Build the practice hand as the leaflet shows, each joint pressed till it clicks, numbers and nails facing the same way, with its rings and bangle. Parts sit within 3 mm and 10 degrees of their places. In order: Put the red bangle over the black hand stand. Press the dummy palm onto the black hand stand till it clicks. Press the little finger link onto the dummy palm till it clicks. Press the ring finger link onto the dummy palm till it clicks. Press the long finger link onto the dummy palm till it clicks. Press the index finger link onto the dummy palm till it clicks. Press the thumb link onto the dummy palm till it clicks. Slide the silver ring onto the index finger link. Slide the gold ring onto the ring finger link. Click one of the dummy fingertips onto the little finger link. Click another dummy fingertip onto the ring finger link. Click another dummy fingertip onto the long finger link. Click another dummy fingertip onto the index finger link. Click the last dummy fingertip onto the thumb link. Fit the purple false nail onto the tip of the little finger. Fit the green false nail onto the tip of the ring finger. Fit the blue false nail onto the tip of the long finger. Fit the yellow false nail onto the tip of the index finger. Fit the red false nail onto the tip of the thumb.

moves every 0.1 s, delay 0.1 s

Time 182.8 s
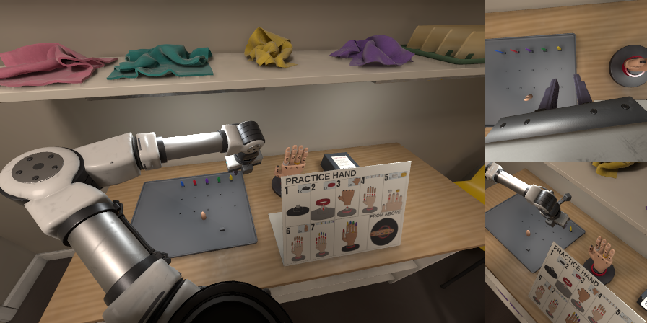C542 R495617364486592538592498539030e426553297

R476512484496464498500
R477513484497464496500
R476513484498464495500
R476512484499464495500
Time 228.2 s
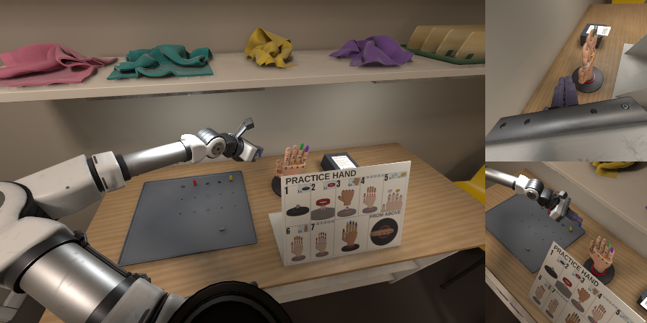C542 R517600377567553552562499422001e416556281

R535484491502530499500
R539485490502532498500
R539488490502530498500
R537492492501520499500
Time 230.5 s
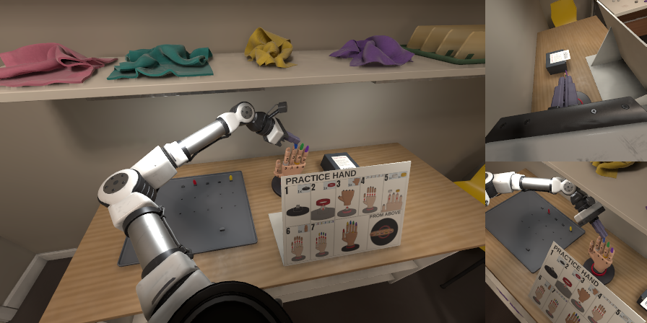C542 R549593380586550510511500401001e434581313

R500504500
hold
hold
R500501500
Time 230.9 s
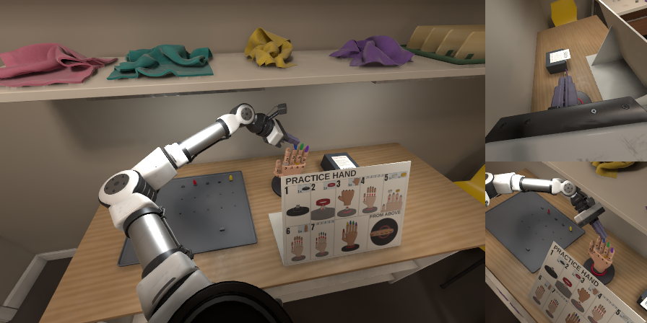C542 R549594380586550510512500401001e434582313

hold
hold
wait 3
R499500500
R497501500
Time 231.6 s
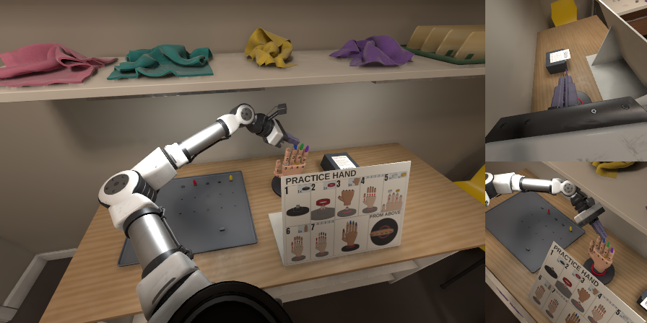C542 R549594380586550510512500401001e434582313

R496501500
R496500500
R498501500500500502500
R500502500499500504500
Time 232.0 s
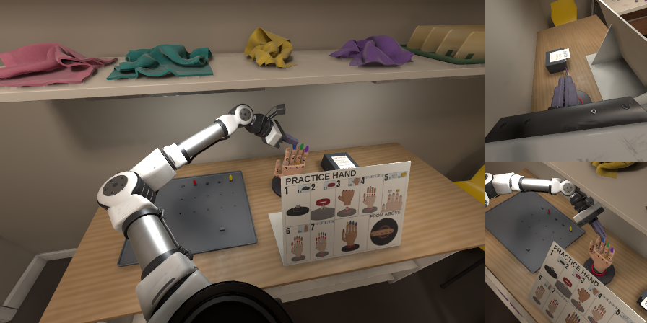C542 R548594380586550510512500401001e434582312

R502502501499500507500
R503502501499500509500
R504502501499500509500
R504503501499500509500
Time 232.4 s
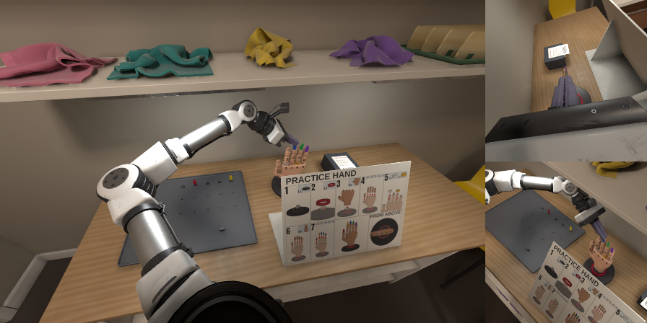C542 R549595380580559509511500401001e436575315

R504504500499500509500
R503504500499499507500
hold
hold
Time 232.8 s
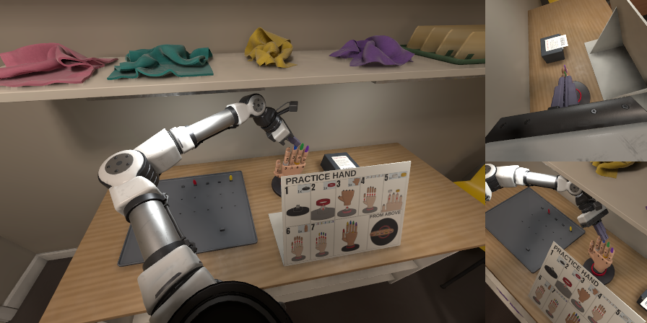C542 R550596380574567509512500401001e439569316

hold
hold
hold
R500501500
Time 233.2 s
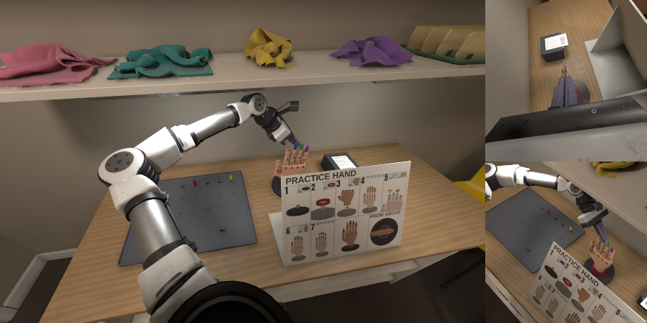C542 R550596380574567509512500401001e439569316

R500500500500501500515
hold
hold
hold
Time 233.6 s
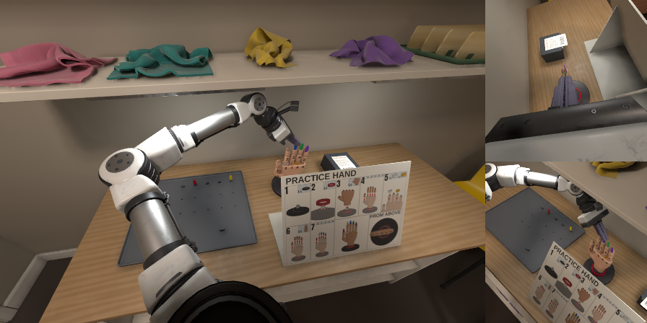C542 R550596380574567508511500401001e439569316

hold
hold
R498499501500499500500
R490497501500493500500
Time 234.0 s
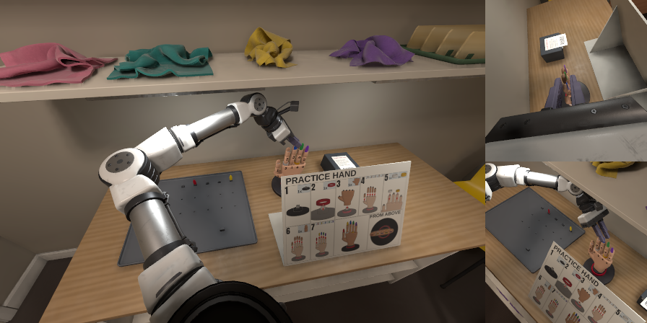C542 R550596380574567508511500401016e439569316

R481495502500486500500e482480480
R475496505500476500500
R473498508500468500500
R474500509500465500500e491451469
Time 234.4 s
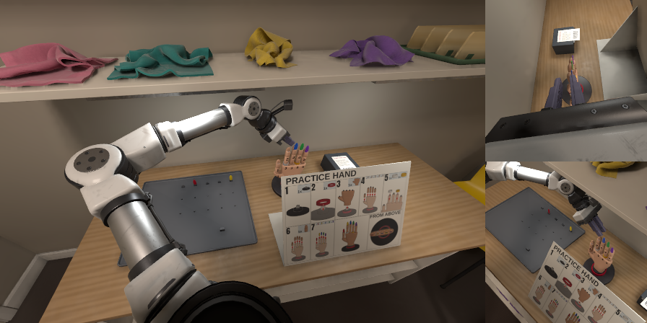C542 R542595382569567528537500407016e434561309

R475501508500466500500e500454475
R477503507499467499500e504464482
R477505506499468500500e504482492
R477508506500468500500e500507504
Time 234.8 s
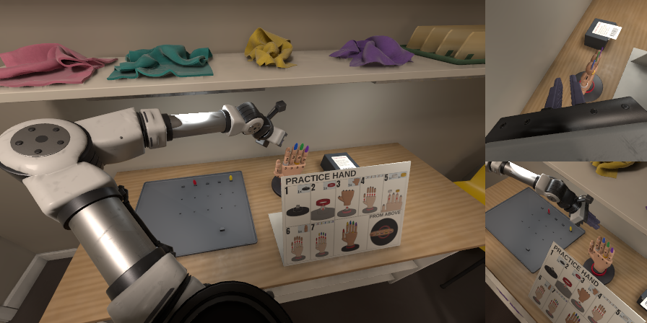C542 R532595385548567557577500436016e432542299

R476510508500465500500e498524515
R475512508500463500500e502533523
R474514507500462500500e512522525
R474515505501462500500e520507524
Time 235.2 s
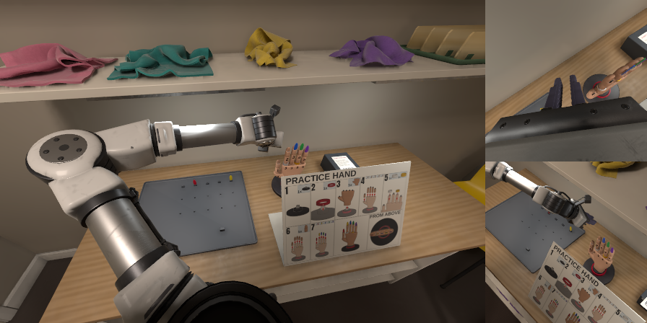C542 R521600388514567573598500481016e432549303

R474515503500462501500
R474516502500462501500
R475517502500461501500
R475517501499461500500
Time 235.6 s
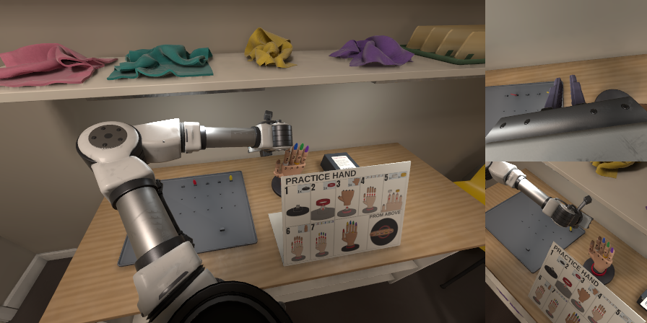C542 R509607390470566568591499541016e445552316

R476517499499462500500e531504522
R476516498499462500500e530505520
R477515498499462501500e528510519
R478517497499463501500e528505516
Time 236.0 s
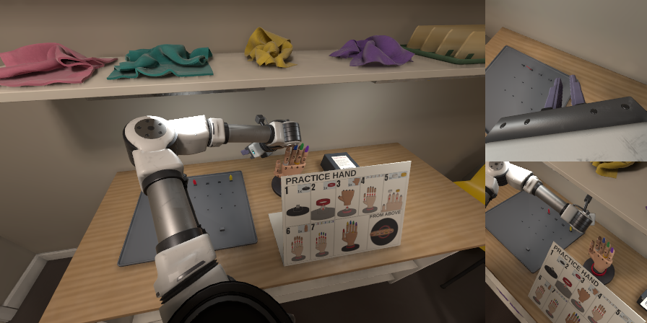C542 R500613390442567546561499579016e454553322

R479518497499463500500e531497513
R481516496500463500500e530498512
R484517496500463500500e530501511
R486519497500468500500e525505510
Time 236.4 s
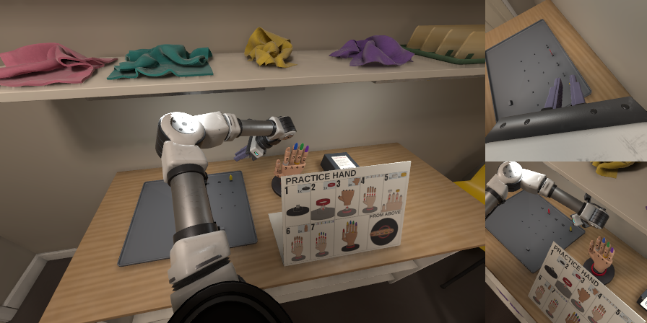C542 R491621388426567503505500600016e469555329

R487522499500479500500e513511507
R488528500500490500500
R489533501
R492533502
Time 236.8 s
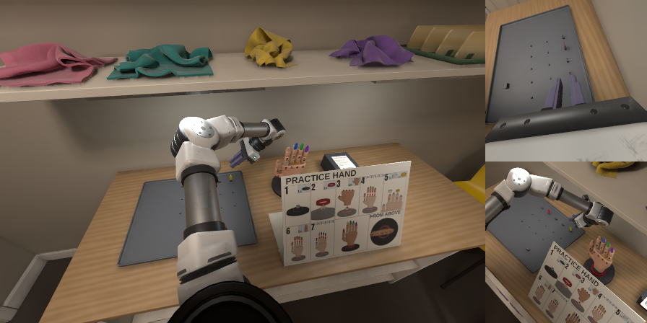C542 R486632388427567488484500599016e472561332

R494529502
R496522501
R498511500
hold
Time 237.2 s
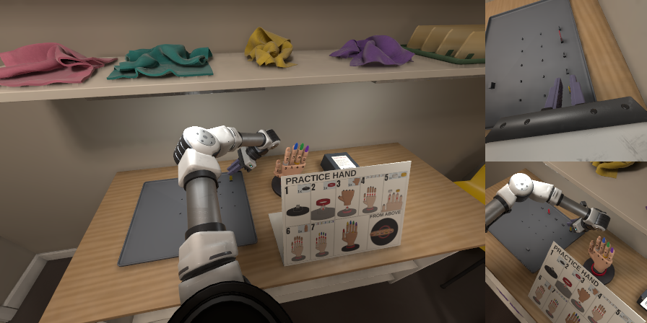C542 R484642388426567488485500599016e472566333

hold
hold
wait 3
R500507501
R501514501
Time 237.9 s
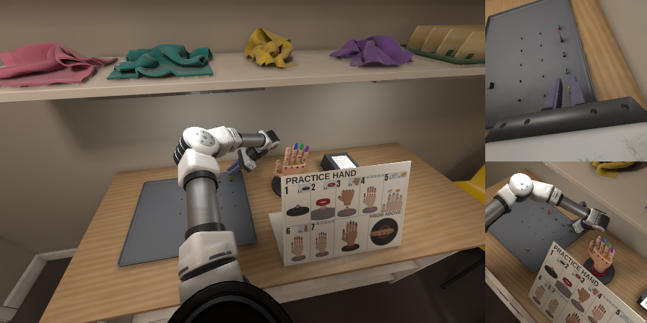C542 R484642388427567489485500599016e472567333

R501517501
R500514500
hold
R500502500
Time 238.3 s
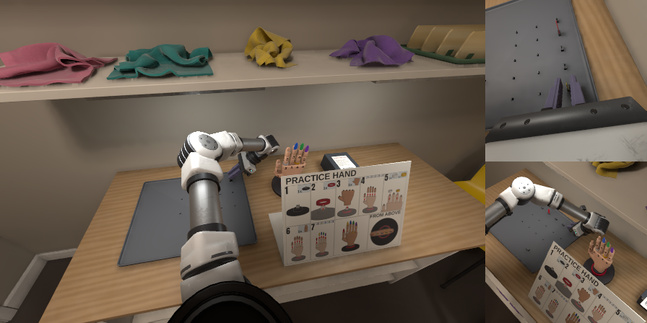C542 R484648388426567489485500599016e473570334

hold
R500500500500500500484
R500500500
hold
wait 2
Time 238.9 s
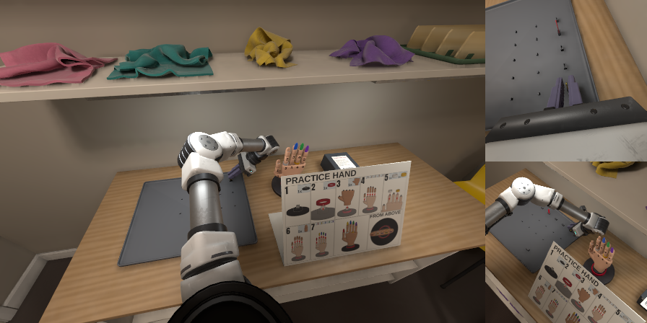C542 R484648389426567489485500599003e473570334

hold
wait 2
R500494500
R500487500
R501477499
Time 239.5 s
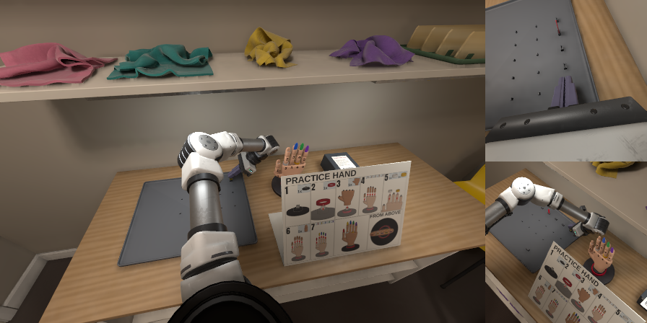C542 R484646389426567489485500599001e473569333

R503468498
R507459496
R510455495500501500500
R510463495500506500500
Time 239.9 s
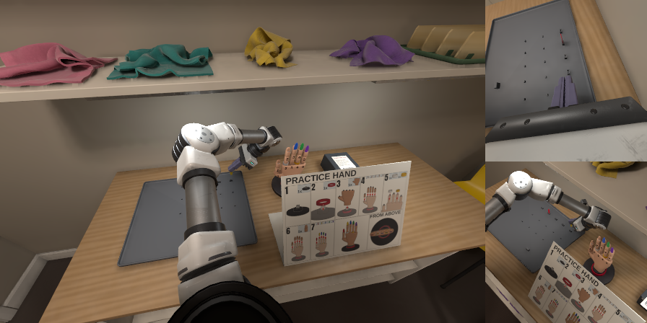C542 R486634388427567489485500599001e472562332

R510474496500513501500
R509482499501523502500
R511485500501532502500
R512487500501536502500
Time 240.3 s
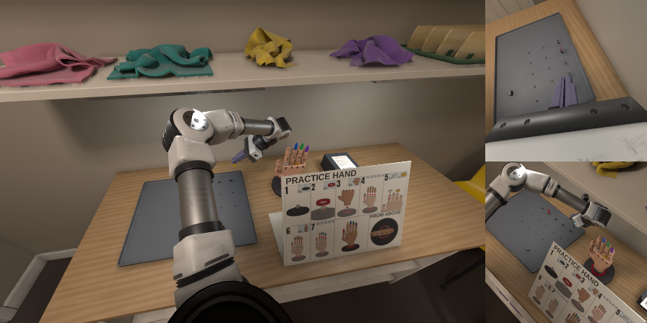C542 R490621386425566509510499599001e468548326

R514488500501537502500e473487484
R516489499501537502500e462504485
R517489498502537502500e457514484
R519488498502537502500e457517482
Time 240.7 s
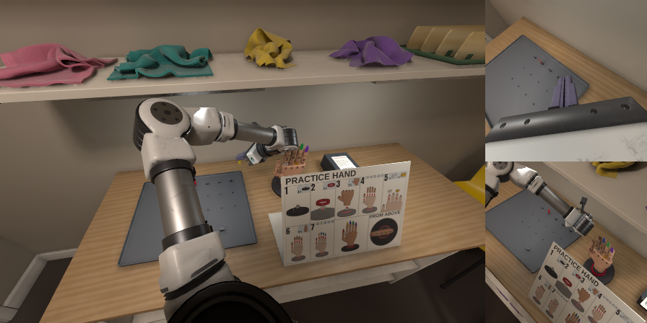C542 R496617386436563543555498584001e459545322

R520488497502537502500e457517479
R520488497502537502500e459513475
R520489496502537502500
R520489495502537501500
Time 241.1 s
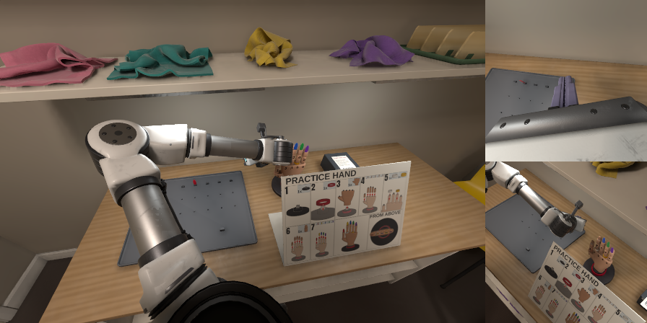C542 R505611385471560575593499537001e438552310

R521489494502538500500
R521490492501538498500
R521490491501538498500e467515463
R521489491502537498500e474510467
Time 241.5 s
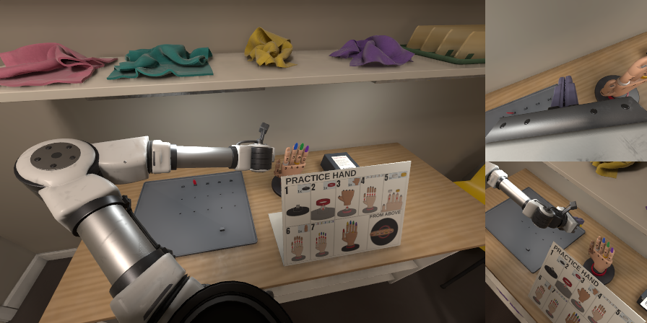C542 R514606382515558580598499483001e424554295

R520489490502536497500e487492472
R516490492501529497500e495483480
R511492494501522497500e500484488
R509495496501518498500e503484493
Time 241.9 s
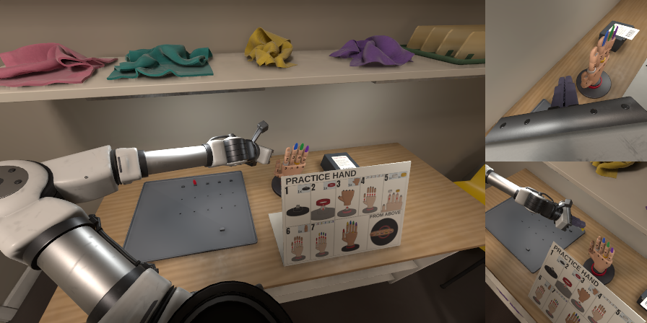C542 R521602378548555568582499443001e420551287

R508495495501517499500e502490496
R509494496501518499500e493521503
R510493495502520499500
R512495493501521499500
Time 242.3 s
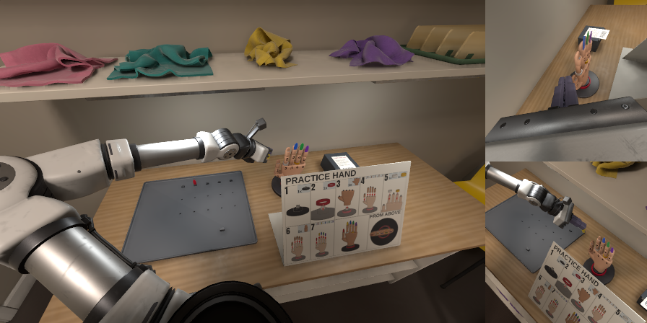C542 R525600376567553551562498421001e418557287

R513495492501524499500
R516493490502530499500
R518493490503532498500
R522493492502523499500
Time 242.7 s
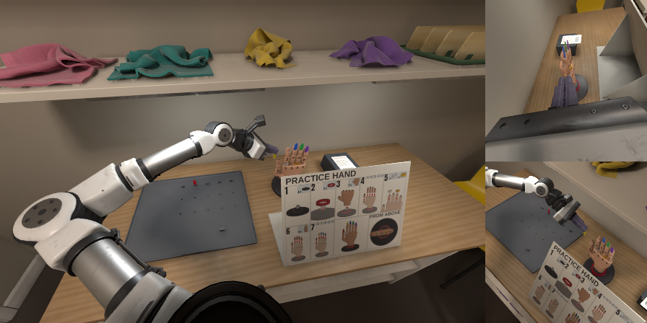C542 R530597372581552528534499406001e418578293

R526494495501512500500
R527495498
R523498501
R513500502
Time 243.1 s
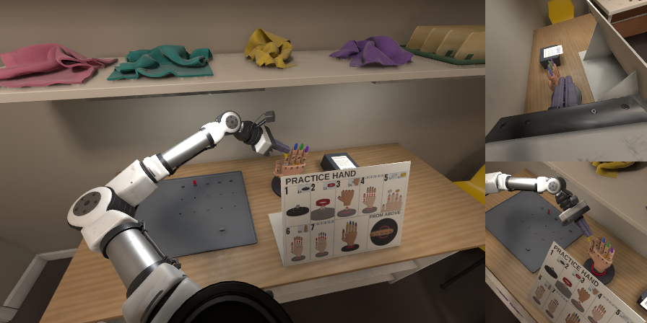C542 R541595370586551510511500401001e426583305

hold
hold
hold
R500500500
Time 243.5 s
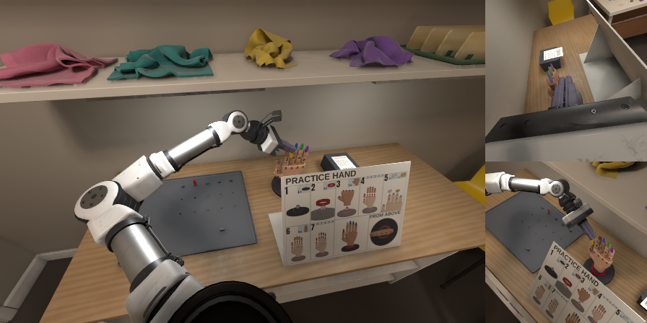C542 R544595370586550510512500401001e427583305

hold
hold
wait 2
R500499511500500496500
R499498521501500493500
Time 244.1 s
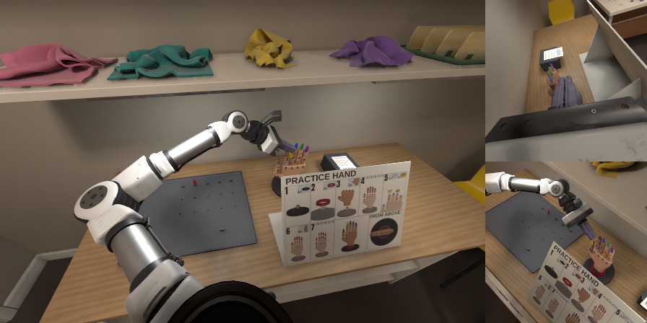C542 R544595370586550510512500401001e427583305

R499500523
R499501517
R499501510
R500503504
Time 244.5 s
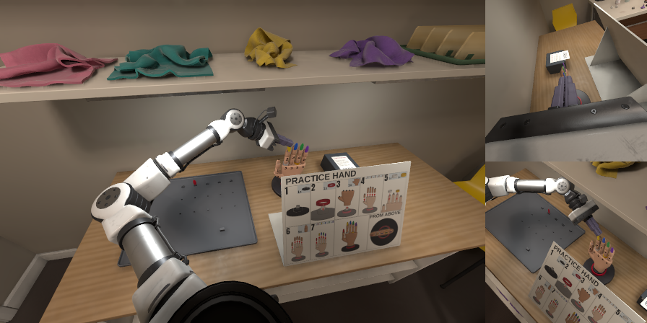C542 R543595379589545510512500401001e430588308

R500504501
R500504500
hold
R500501500
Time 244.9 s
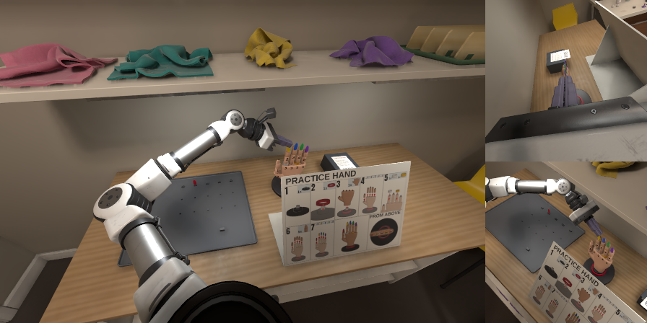C542 R543596379589545511512500401001e430589309

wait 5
R499500500
R497500500
R496500499
R496501499
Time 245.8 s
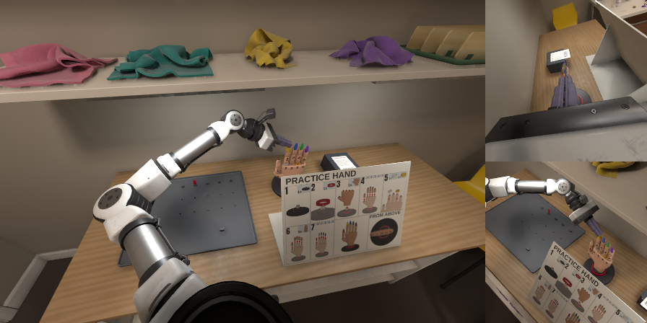C542 R543596379589545511512500401001e430589308

R497501500500500501500
R499502500499500503500
R501503500499500506500
R503503500499500509500
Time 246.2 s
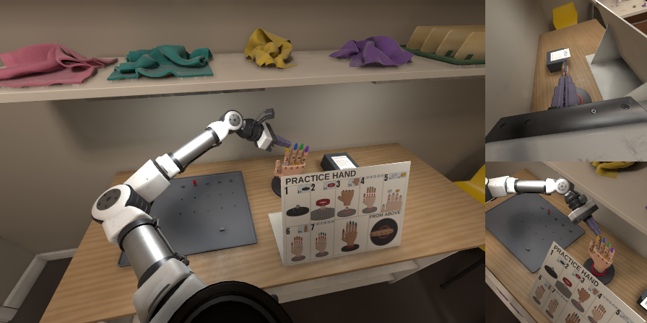C542 R542596379588546511512500401001e430588308

R504502501499500509500
R504503501499500509500
R504505501499500509500
R504506500499500508500
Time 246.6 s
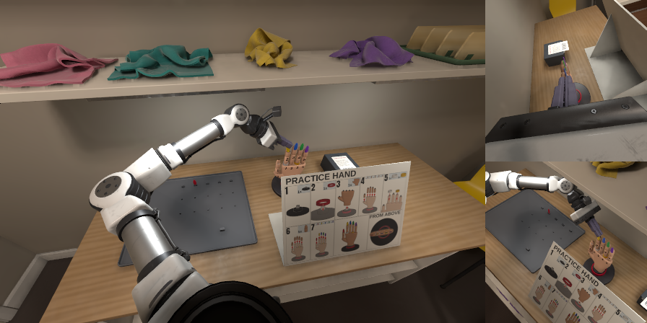C542 R543597379582557510512500401001e432580311

hold
hold
R500501500
R500501500500500499500
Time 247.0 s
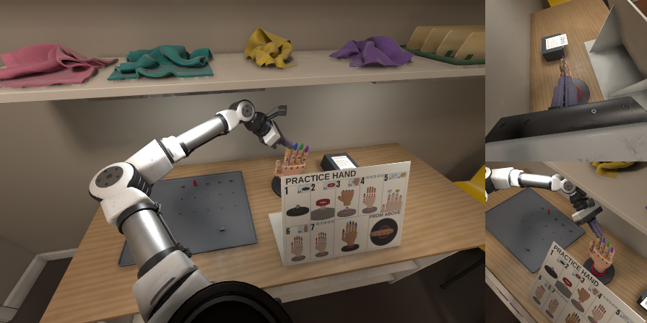C542 R544598379578562510512500401001e434575312

hold
hold
hold
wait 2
R500500500500500498500
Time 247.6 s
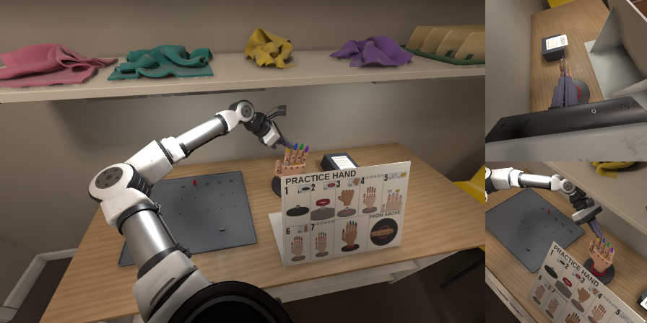C542 R544598379578562510512500401001e433576312

R500499500500500498515
hold
hold
hold
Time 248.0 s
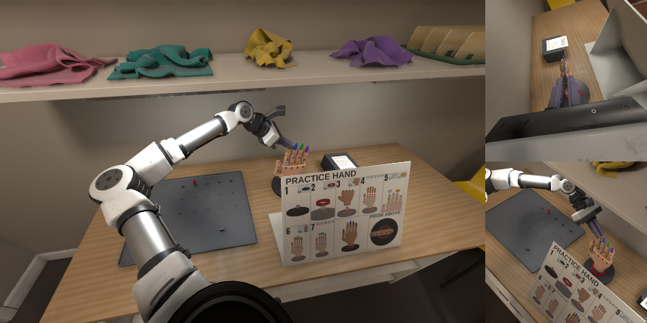C542 R544598379579560510512500401016e433577312

R498499500500499500500
R487498500499494501500
R475497500498486502500
R466499501498476504500
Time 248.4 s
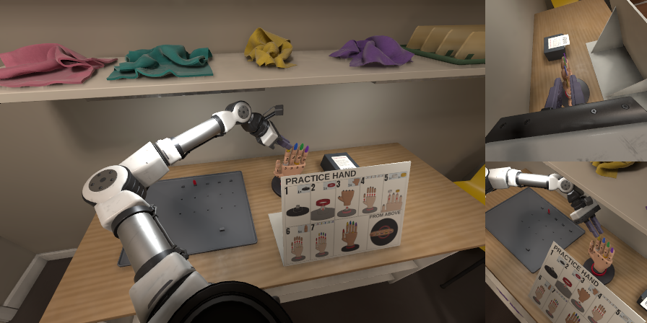C542 R540597379578561514518499402016e431576310

R463504502497468505500
R463510503495465505500
R463515504493465504500e499442470
R463518505493465503500e503461480
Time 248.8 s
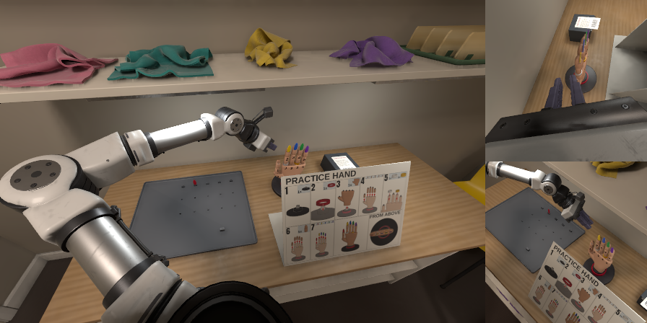C542 R525599381560568543560497420016e424556296

R463519505493464502500e500485489
R463519505493464502500e497506499
R463519504493464503500e495522507
R463519504493463503500e498521511
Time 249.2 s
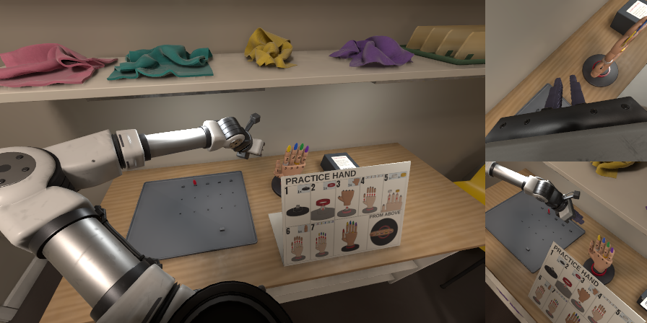C542 R509607383530574559592494461016e423548290

R462519503492463503500
R462519502492463503500
R463519500493464503500
R463519500493464500500
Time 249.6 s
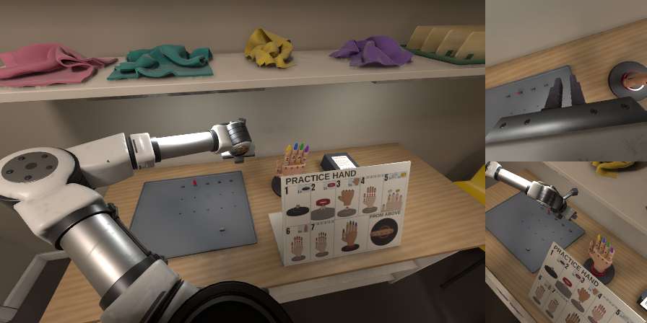C542 R493615384496581558599496513016e425552295

R464518500494463497500
R465519499495463496500
R466519498495464495500
R467519498495464494500
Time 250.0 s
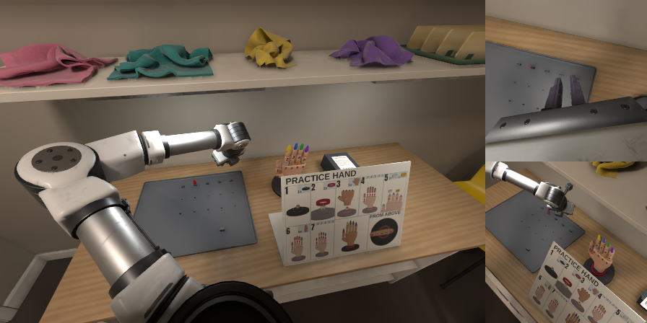C542 R476624383470587540574495567016e428554301

R467518498495464494500
R467518498496464495500
R468518498496465495500
R469518498496465495500
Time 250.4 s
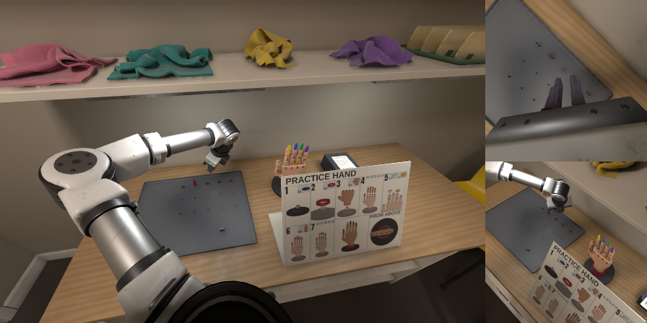C542 R463632383463592516530495595016e429560304

R470518498496466494500
R471519499496472495500
R471520500497479497500
R474518500499489499500
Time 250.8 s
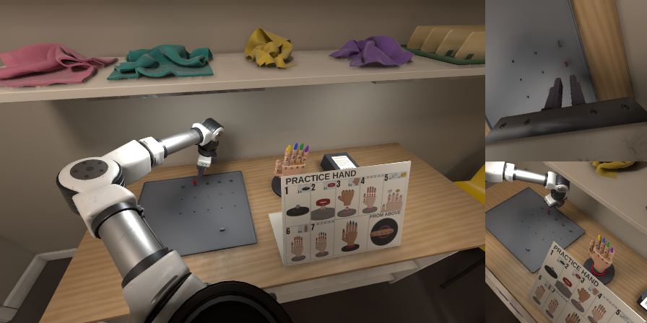C542 R452639382467594497491500600016e429566305

R479514501
R488509501500500500500
hold
hold
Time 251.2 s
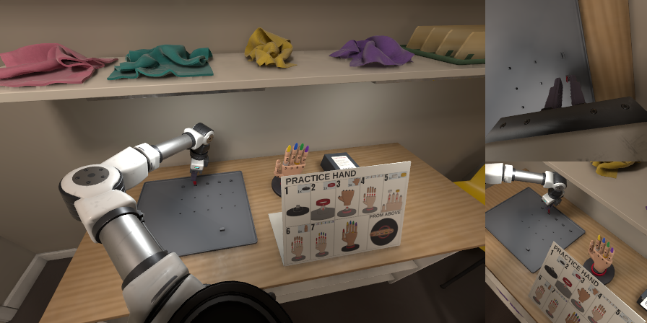C542 R444644382468595494485501599016e427570305

R500499500
hold
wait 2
R499506499500500501500
R498511499501500502500
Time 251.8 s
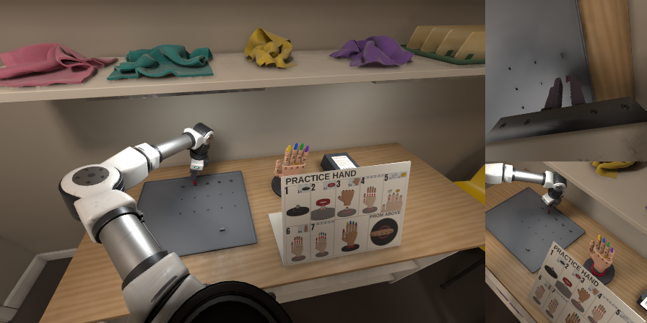C542 R444644382468595495485501599016e427569305

R498513499
R499511499
R499507499
R500503500
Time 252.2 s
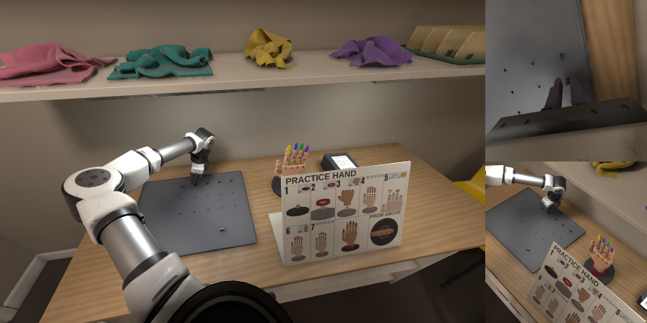C542 R443649382466594495485500599016e427572305

hold
R500500500500500500484
hold
hold
hold
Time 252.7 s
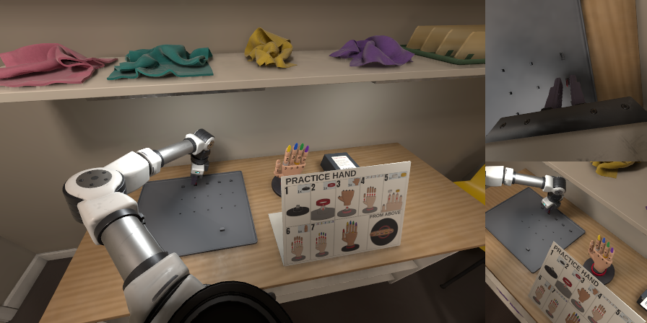C542 R443649382466594495485500599013e427572305

hold
hold
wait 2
R500494500
R500489500
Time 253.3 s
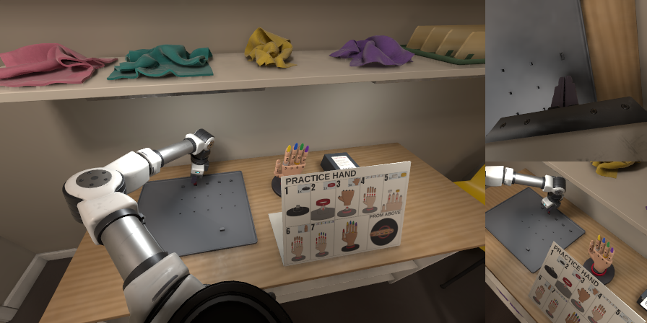C542 R443649382466594495485499599001e427572305

R500491500
R501496500499501500500
R506490500499508501500
R513480500500517501500
